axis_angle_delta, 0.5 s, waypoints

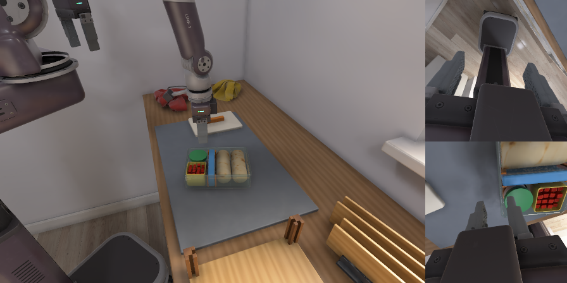R 353 -323 107, 0 -1 -100, -77 -64 1, 34. L 281 55 347, 0 0 -100, 0 -100 0, 94. Base. Camera -95 -681 494, 66 47 -58, 56 -82 -3

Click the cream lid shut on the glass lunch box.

right position: 17.2 8.0 -1.9; rotation: 0.07 -0.04 1.00 10.6
left position: 0.0 0.0 0.0; rotation: -0.49 0.87 0.02 0.1
base: 0.0 0.0 0.0
